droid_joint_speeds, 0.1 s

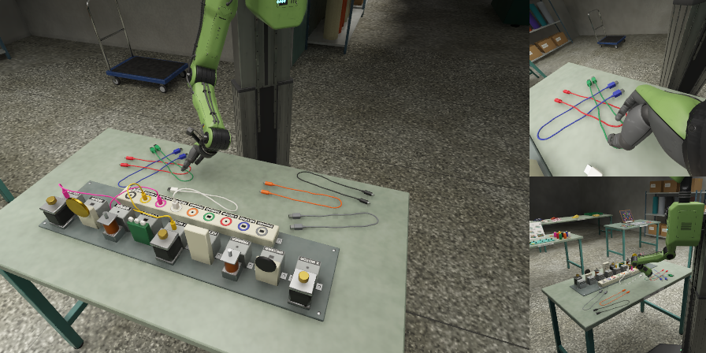R joints -5 23 83 -114 -146, 228 -435 56, -6 -68 -73, -90 35 -25, 17, tips 15 24 124, 15 69 126, 6 43 75, -10 40 66. Torso joints 870. Base. Camera 1187 -500 796, -70 27 -66, 37 93 -1

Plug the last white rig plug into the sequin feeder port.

[-0.04, 0.01, 0.05, 0.00, 0.01, 0.83, 0.000, 0.000, 0.000, 0.000, 0.000, 0.000, 0.000, 0.000, 0.000, 0.000, 0.000, 0.000, 0.000, 0.259, -0.001, -0.12]
